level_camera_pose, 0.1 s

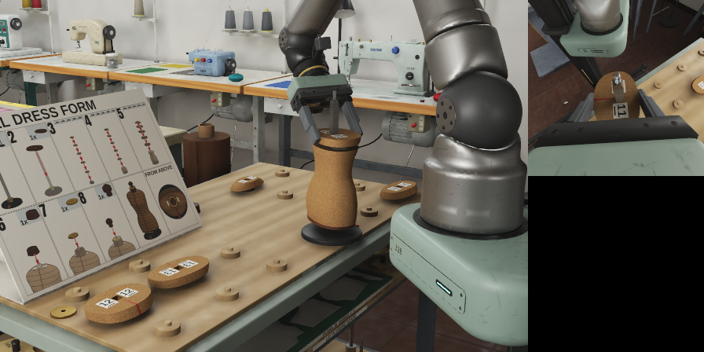R 132 285 1275, 29 71 -64, -91 1 -40, 77. Base. Camera 492, 0 27 96, 100 1 0
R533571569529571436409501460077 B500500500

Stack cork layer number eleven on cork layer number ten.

R533573569529571436409501459070
